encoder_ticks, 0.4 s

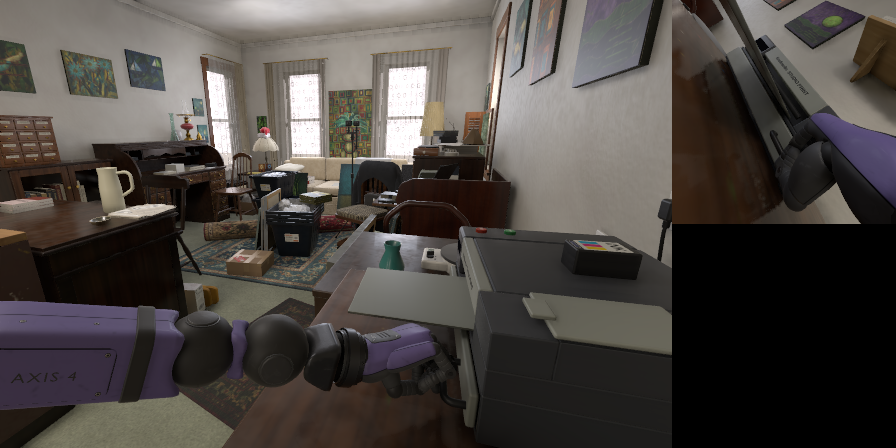R joints 42 49 29 16 -6 -16, 555 -608 35, 14 -62 -77, 64 -54 55, 0, tips 22 45 80, 19 46 117, 6 36 87, -9 32 78, -20 32 71. Torso joints 268. Base. Camera 174 -595 370, 91 31 -28, 32 -95 -1
2527,2609,2380,2231,1984,1862,0,22,45,80,19,46,117,6,36,87,-9,32,78,-20,32,71,268,0,0,2048

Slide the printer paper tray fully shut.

2529,2625,2353,2231,1996,1865,0,21,45,81,18,49,119,6,36,87,-9,31,78,-20,32,71,268,0,0,2048
